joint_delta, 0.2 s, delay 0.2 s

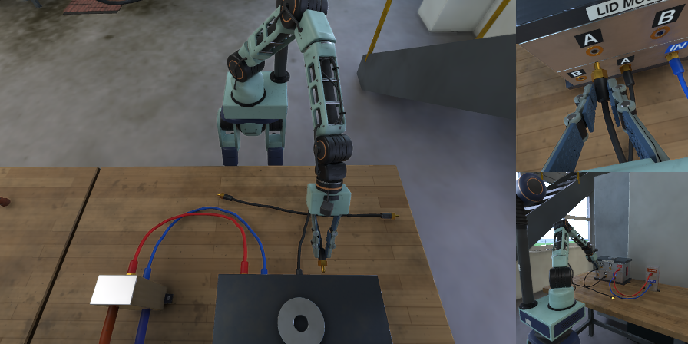R joints -48 38 -32 90 7 22 21, 686 237 170, 61 0 -79, 2 -100 1, 19. Torso joints 427. Base. Camera 873 88 865, -53 -4 -85, -3 100 -3

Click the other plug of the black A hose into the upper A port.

R520501516488505505485481 B500500500
